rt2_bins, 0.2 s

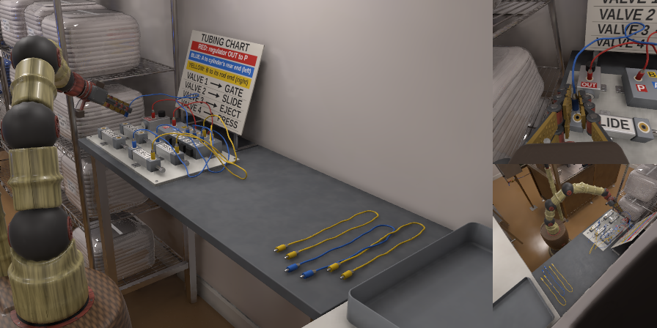R 519 671 101, 82 18 -54, 22 -97 1, 11. Camera -170 -1027 635, 54 75 -39, 81 -59 0

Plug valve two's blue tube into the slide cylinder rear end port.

0 129 128 127 128 128 128 243
